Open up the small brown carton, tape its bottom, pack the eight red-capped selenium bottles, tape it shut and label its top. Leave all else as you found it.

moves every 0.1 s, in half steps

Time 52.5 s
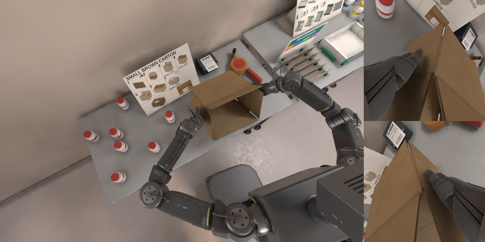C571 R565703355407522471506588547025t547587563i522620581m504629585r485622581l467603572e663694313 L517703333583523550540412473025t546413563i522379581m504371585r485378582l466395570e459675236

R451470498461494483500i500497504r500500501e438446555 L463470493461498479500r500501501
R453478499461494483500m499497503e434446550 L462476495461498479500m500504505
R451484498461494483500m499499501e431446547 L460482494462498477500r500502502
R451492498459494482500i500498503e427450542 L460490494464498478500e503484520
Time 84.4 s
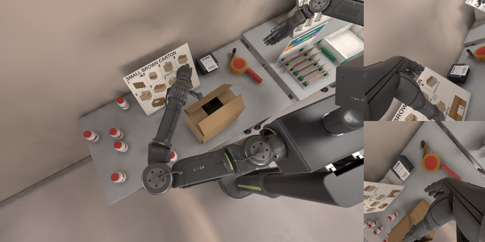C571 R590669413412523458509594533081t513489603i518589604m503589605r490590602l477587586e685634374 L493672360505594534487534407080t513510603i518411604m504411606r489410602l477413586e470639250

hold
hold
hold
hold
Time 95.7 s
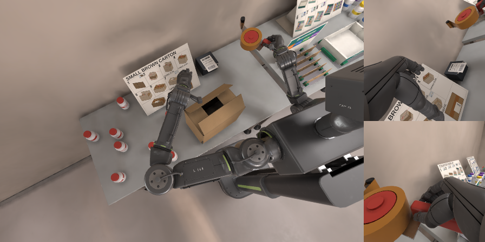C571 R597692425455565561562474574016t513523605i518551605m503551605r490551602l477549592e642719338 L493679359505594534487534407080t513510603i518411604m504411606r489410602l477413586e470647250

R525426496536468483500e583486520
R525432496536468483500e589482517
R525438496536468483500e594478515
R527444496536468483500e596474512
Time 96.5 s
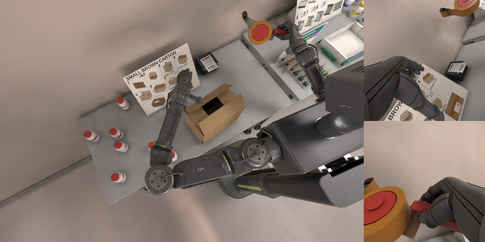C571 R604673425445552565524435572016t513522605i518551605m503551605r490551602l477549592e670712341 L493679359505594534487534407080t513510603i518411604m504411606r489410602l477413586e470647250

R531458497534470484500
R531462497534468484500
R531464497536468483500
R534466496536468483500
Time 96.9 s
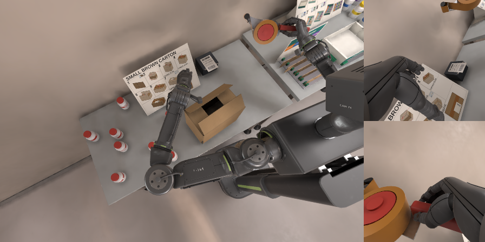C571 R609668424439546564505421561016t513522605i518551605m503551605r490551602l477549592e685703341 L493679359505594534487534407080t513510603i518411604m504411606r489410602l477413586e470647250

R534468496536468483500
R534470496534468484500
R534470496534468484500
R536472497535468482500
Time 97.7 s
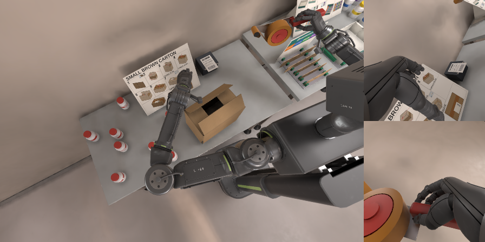C571 R619660424427537557473407526016t511519605i525546604m505549604r490551602l476551593e705679339 L493679359505594534487534407080t513510603i518411604m504411606r489410602l477413586e470647250

R543482496535468482500e519452506
R545484497535470482500t507542480l502495499e513458509
R548486496533470481500t508541479i498483493m501491496e508466511
R549488497533468481500e506464515
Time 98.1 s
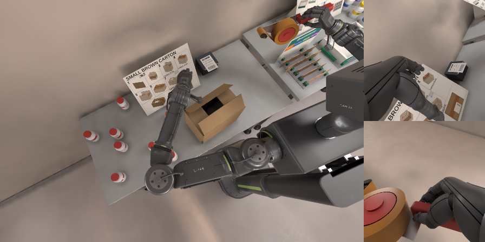C571 R626658423422536551461408503016t513522604i517551606m503550605r489550602l475549592e708672340 L493679359505594534487534407080t513510603i518411604m504411606r489410602l477413586e470647250

R554490497533468481500t506540479i500481491m501490495l503497499e504464518
R555492496532470483500
R543494496525478488500
hold
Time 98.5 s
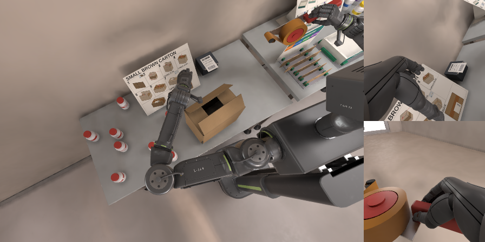C571 R633657423418535545454413484015t514523604i514551605m503550605r490550601l476548592e709667342 L493679359505594534487534407080t513510603i518411604m504411606r489410602l477413586e470647250

Rt504538481i503479491
hold
hold
R500496496499500502500
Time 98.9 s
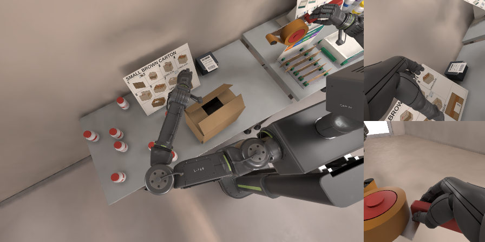C571 R634657423417535544453414481016t514523604i517551606m503550605r490550602l477548592e709666343 L493679359505594534487534407080t513510603i518411604m504411606r489410602l477413586e470647250

L503498504501500498500
L513496539501494482500
L528494579500488466500
L544492611497484455500
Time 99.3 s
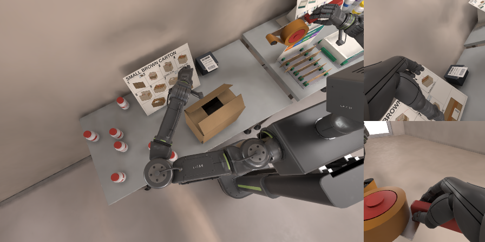C571 R634657423417535544453414481016t514523604i517551606m503550605r490550602l477548592e709666343 L496678366513593534493535406080t513510603i518411604m504411606r489410602l477413586e469646255

Rt502538480l500498499 L562492625493482455500
L582488620486480463500
L602486606478478477500e509476660
L621484582468476496500e524458668
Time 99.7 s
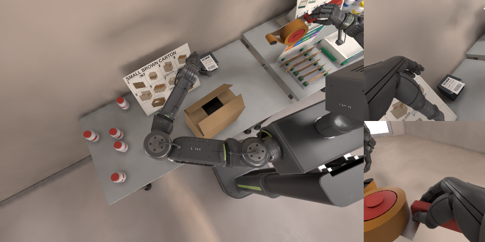C571 R634657423417535544453414481016t514523604i517551606m503550605r490550602l476548592e709666342 L508677384527592527509526404080t513510603i518411604m504411606r489410602l477413586e468645277

L638482560460476515500
L648482533453476536500
L647482510451476548500e591408680
L609486496463482543500e582420634
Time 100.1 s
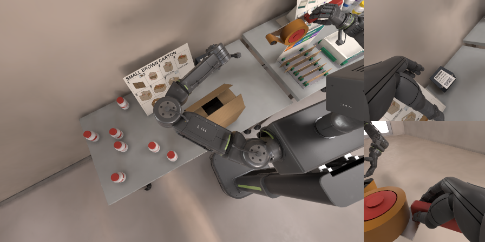C571 R634657423417535544453414481016t514523604i517551606m503550605r490550602l476548592e709666342 L530675389509599506518504402080t513510603i518411604m504411606r489410602l477413586e476635303

Le559444580
hold
Rt502538481m501489494r500498500
hold
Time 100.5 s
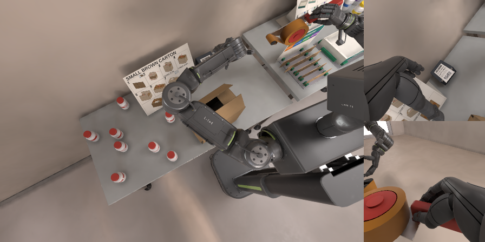C571 R634657423417535544453414481016t514523604i517551606m503550605r490550602l476548592e709666342 L535675388500600500522500402080t513510603i518411604m504411606r489410602l477413586e483628313

hold
hold
hold
Rt501538481r501497499l501498499 B497502502
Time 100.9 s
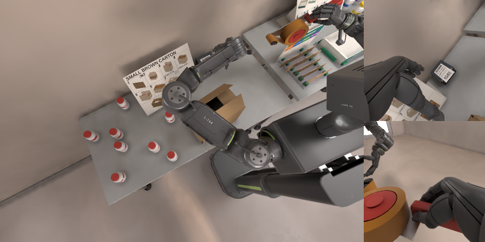C571 R634657423417535544453414481016t514523604i517551606m504550605r489550602l476548592e709666342 L535675388500600500521500402080t513510603i518411604m504411606r489410602l477413586e483628313

R498496495 B489508509
B477517518
B465525526
B455530533
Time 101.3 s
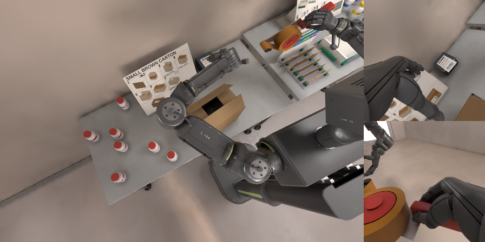C571 R623657413415535539454414479016t513522604i517551606m504550605r490550602l477549592e704666337 L526675372500600500527500404080t513510603i518411604m504411606r489410602l477413586e479628297

B450534537
B449535538
B451533536
B457529532
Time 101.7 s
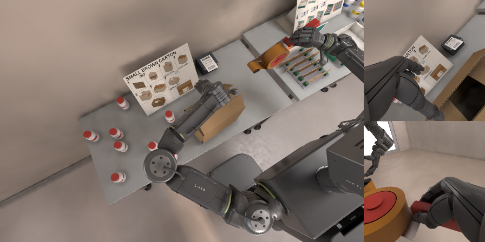C571 R603657389411535530457414474016t513522604i517551606m504550605r490550602l477549592e692666324 L511675338500600500537500407080t513510603i518411604m504411606r489410602l477413586e473628261

L503500504 B467523525
B479515516
hold
hold
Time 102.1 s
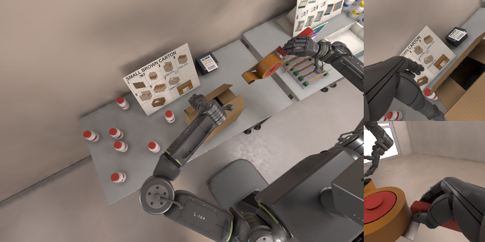C571 R597656379410535526458414472016t513522604i517551606m504550605r490550602l477549592e686666317 L506674325500600501540501409080t513510603i518411604m504411606r489410602l477413586e471628243

hold
hold
hold
hold
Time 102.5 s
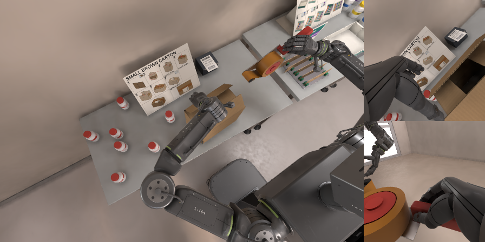C571 R597657381410535526458414472016t513522604i517551606m504550605r490550602l477549592e687666317 L507675327500600500540500408080t513510603i518411604m504411606r489410602l477413586e471628243

hold
hold
hold
hold
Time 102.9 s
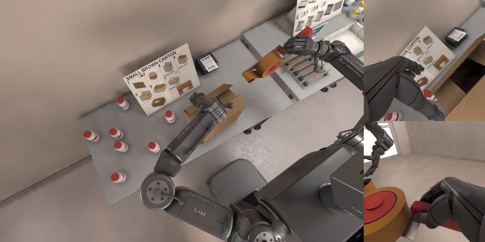C571 R597657381410535526458414472016t513522604i517551606m504550605r490550602l477549592e687666317 L507675327500600500540500408080t513510603i518411604m504411606r489410602l477413586e471628243

hold
hold
R513536509502498501500 L498518495e503498504
R526578528504494502500 L499538497e503498506
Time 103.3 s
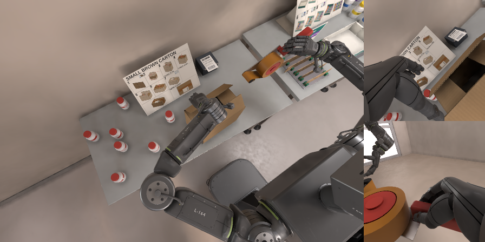C571 R598659382410535526458414472016t513522604i517551606m504550605r490550602l477549592e687666317 L507676326500600500540500409080t513510603i518411604m504411606r489410602l477413586e471628243

R536614542505492503500 L500554500e502504508
R540628547504490505500 L499560502e500514509
R539634546505490503500 L497562501
R533634541504490502500 L496562498
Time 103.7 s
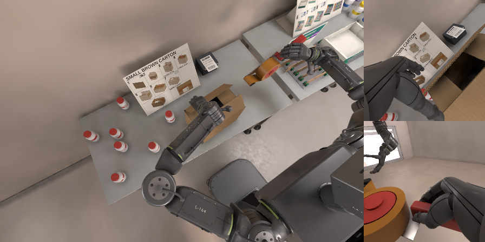C571 R604676389408533523461414468016t513522604i517551606m504550605r490550602l477549592e680676320 L507684327500600500540500408080t513510603i518411604m504411606r489410602l477413586e471629244

R514622521 L497562496
R493608501502496501500t503538481i499481491r500497499l501498500 L498562495
R475596484 L500562496
R470586477 L500558496t500493501i500503501m500503500r500503500l500502501
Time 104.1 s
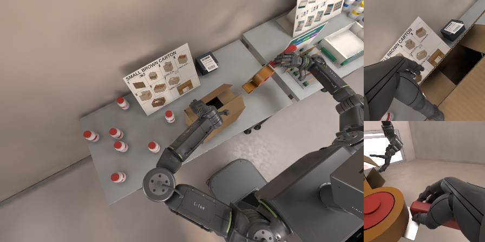C571 R604696391408532521463414465016t512521604i523548605m504550604r490551602l478551592e671684323 L507694327500600500540500408080t513510603i518411604m504411606r489410602l477413586e471634245

R476562478t504540481i494484493l500496499 L500548496t500488501i500508501m500508499r500508500l500506503
R484536484 L500534496t500485501i500512501m500511500r500511500l500510505
R491516488 L500524496t500500501i500508501m500511500r500511500l500511504e502506505
R493506492t505540480i500482491l501496499 L499520497i500497500m500512500r500511500l500511502e502506505
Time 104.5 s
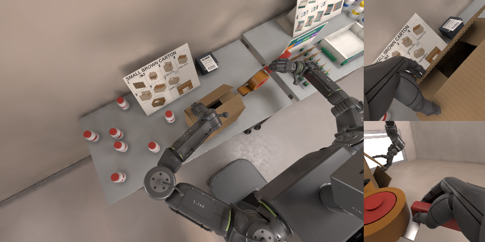C571 R601702389408532521462414465016t512522604i515550605m504550605r490550602l476550592e669688322 L507699327500600500540500408066t512500605i518420605m504421605r489421602l477423591e471638246

R495504493 L499518497m500512500r500511500l500504501
R495502493 L497518496t501488500i499505500m500498500r500501500l500497499
R495502493 L498518495
R495500493t504539481i502481492 L498520495t501490500m499496500
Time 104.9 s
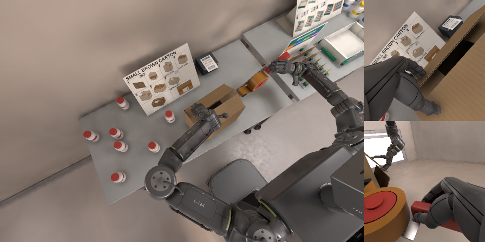C571 R601704388408532521462414465016t513522604i514550605m504550605r490550602l476549592e668689321 L507702327500600500540500408064t512498605i517422606m504422605r489426603l477425591e471639247

R494500494 L499518497t501494500m499500500
R494502494 L499520497t501493500i500504500m500503500r500502500l500501501
R494502494i494484493l499497499 L499520497t501491500i500505500m500503500l500502501
R494502494 L497520496t502490500i500505500m500504500r500503500l500503501
